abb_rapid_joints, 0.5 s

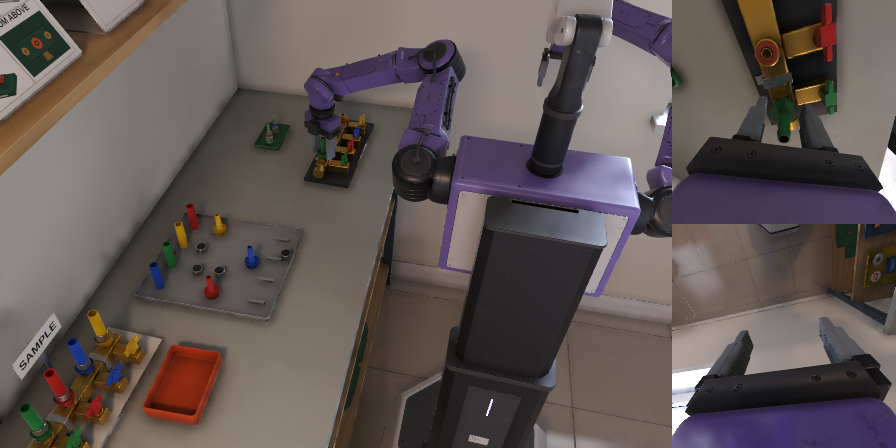R joints 136 10 54 68 106 107 -171, 544 -59 291, 0 0 -100, 0 100 0, 94. L joints 116 -7 -66 103 89 -78 91, 389 545 75, 0 0 -100, -44 -90 0, 46. Torso joints 736. Base. Camera -910 156 1046, 71 19 -68, 26 -97 -1
T_ROB_R: MoveAbsJ [135.5,10.0,54.3,68.3,105.9,107.4,-171.4], vmax, fine, tool0;
T_ROB_R: g_MoveTo 94.0;
T_ROB_L: MoveAbsJ [116.1,-6.9,-66.0,102.7,89.1,-78.1,90.9], vmax, fine, tool0;
T_ROB_L: g_MoveTo 46.4;
Set_torso [735.9];
Set_base [0.0,0.0,0.0];

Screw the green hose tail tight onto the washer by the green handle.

T_ROB_R: MoveAbsJ [135.5,10.0,54.3,68.3,105.9,107.3,-171.4], vmax, fine, tool0;
T_ROB_L: MoveAbsJ [115.9,-6.9,-66.1,102.6,89.5,-78.3,146.6], vmax, fine, tool0;
Set_base [0.1,0.0,0.0];
